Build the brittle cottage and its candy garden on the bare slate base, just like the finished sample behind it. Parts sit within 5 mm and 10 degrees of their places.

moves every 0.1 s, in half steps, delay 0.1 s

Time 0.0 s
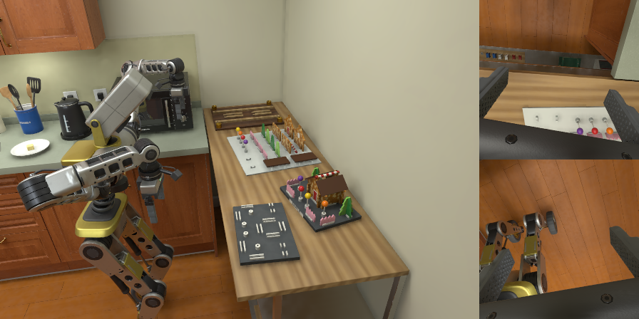C531 R430674463500600500502500400110e370626423 L428653612500600500498500600110e368612649

hold
R500494500 L500494500
R500482500e500482500 L500482500e500482500
R500464500e500464500 L500466500e500464500
R500454500e500456500 L500454500e500456500
R500450500e500454502 L500448500e500456498
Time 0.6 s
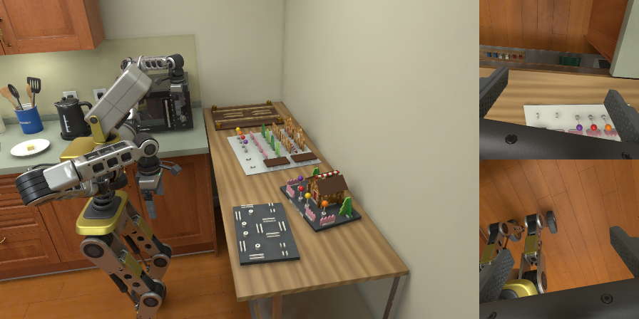C531 R430665463500600500502500400110e370619423 L428644612500600500498500600110e368606649

R500454500e500456502 L500452500e500456498
R500460500e500458500 L500460500e500458500
R500470500e500462498 L500470500e500462504
R500484500e502476496 L500484500e500476504
hold
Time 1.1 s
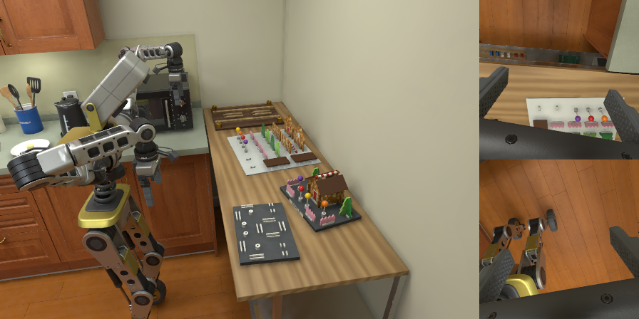C531 R430657463500600500502500400110e371609423 L428636612500600500498500600110e368596649

hold
L500500500
hold
hold
B505500494
B514500483
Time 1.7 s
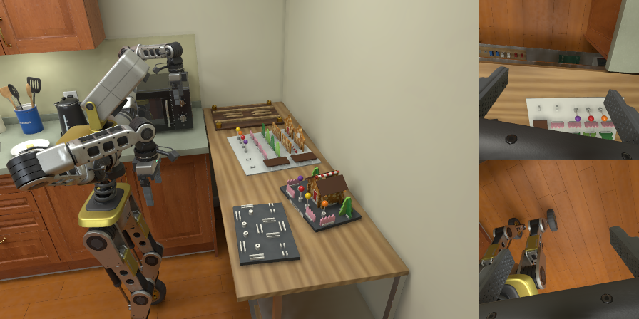C531 R430657462500600500502500400110e371609423 L429636612501600500499500600110e369596649

B526499468
R504502498 L508502498 B536498455
B545498444
B552497436
B556497431
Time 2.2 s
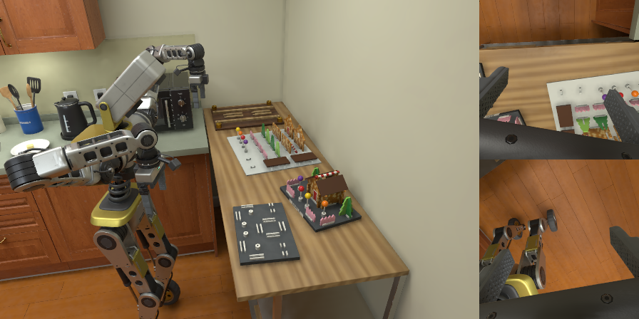C531 R435657449500600500484500401110e370609420 L461636596500600500517500599110e409596643

L502500498 B557496428
R498500498 B557496429
B554497433
B547497441
B539498450
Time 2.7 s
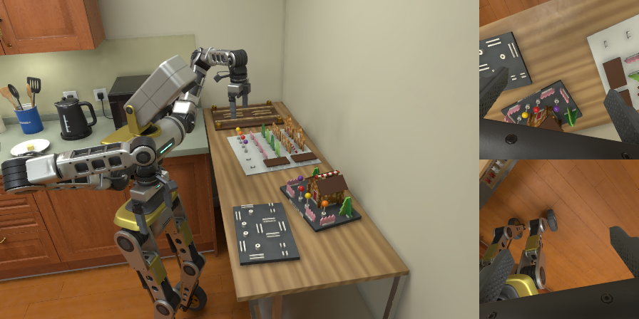C531 R439657428500600500459500409110e368609418 L503636563500600500542500591110e464596623

R498500500 B530499462
L496498502 B520499475
R500498502 B508500490
L496498504
R498498504
